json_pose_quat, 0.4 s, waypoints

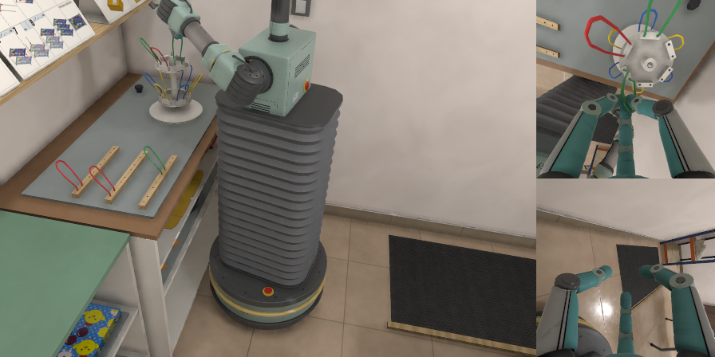R -90 -395 468, -63 -53 -57, -78 42 47, 45, tips 0 -31 147, 27 15 146, -27 16 147. L 503 -136 1145, 0 0 -100, 87 -49 0, 0, tips 0 8 146, 6 -3 146, -7 -3 146. Base. Camera -494 1366 1781, 29 -75 -60, -92 -39 5
{"right": {"position": [-0.090, -0.395, 0.468], "rotation": [0.463, 0.539, -0.703, 0.023], "gripper": 0.045, "thumb": [0.000, -0.031, 0.147], "index": [0.027, 0.015, 0.146], "middle": [-0.027, 0.016, 0.147]}, "left": {"position": [0.503, -0.136, 1.145], "rotation": [0.001, -0.863, -0.505, -0.002], "gripper": 0.000, "thumb": [0.000, 0.008, 0.146], "index": [0.006, -0.003, 0.146], "middle": [-0.007, -0.003, 0.146]}, "base": [0.000, 0.000, 0.000]}

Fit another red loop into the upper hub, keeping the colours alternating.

{"right": {"index": [0.026, 0.016, 0.146], "middle": [-0.027, 0.016, 0.146]}, "left": {"position": [0.503, -0.138, 1.138], "rotation": [0.001, -0.862, -0.507, -0.002], "thumb": [0.000, 0.003, 0.143], "index": [-0.001, 0.000, 0.142], "middle": [-0.001, 0.000, 0.142]}}
